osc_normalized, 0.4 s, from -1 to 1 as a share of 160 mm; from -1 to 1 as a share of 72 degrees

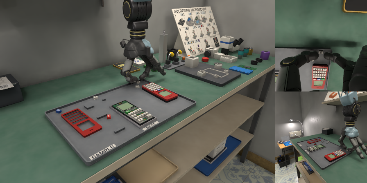R 522 -582 19, -1 -3 -100, -38 -93 3, 14, tips 0 -20 158, 30 125 157, 0 18 160, -30 121 160. Camera 170 102 345, 41 -80 -44, -89 -46 0

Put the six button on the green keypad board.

[0.004, -0.001, -0.037, 0.008, 0.001, 0.001, 0.89, 0.000, 0.007, -0.003, 0.000, -0.002, 0.007, 0.000, -0.018, -0.003, 0.000, -0.007, 0.007]
